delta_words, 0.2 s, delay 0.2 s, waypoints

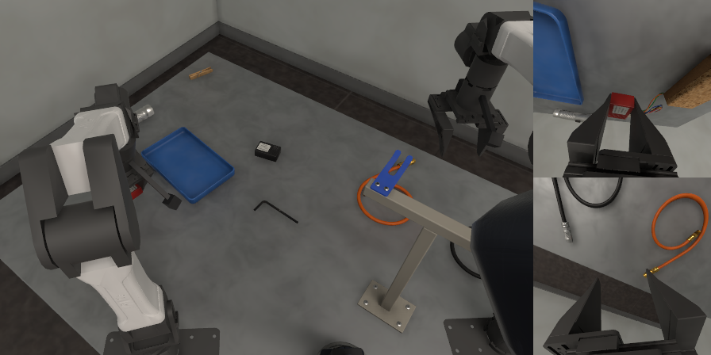R 400 624 572, -1 100 -4, -100 -1 -4, 75. L -277 682 510, -30 91 28, -68 0 -73, 34. Camera 741, 0 78 63, 100 0 0

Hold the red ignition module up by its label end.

R left 4 away 1 tipleft 1 close 10 L left 2 up 5 away 6 tipaway 0 close 10
